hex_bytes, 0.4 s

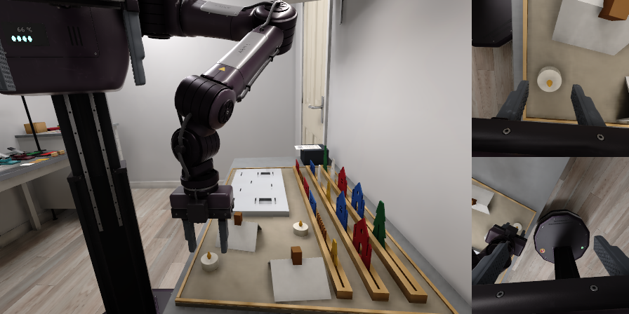R -166 -28 253, 0 100 0, -89 0 -45, 110. L -75 289 388, 0 100 0, 99 0 -13, 54. Base. Camera 349, -2 27 96, 100 7 0

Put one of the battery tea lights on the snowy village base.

80080080080080080000080D7F287080080080081B800800800
